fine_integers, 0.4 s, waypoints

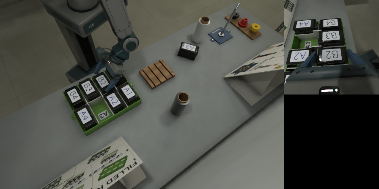R 412 -247 77, -20 -63 -75, -95 30 0, 101. Camera 792 -460 741, -26 37 -89, 78 62 3
41209,-24664,7678,14816,-20134,5559,10101

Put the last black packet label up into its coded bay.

41539,-23803,10754,14780,-20189,5655,10101
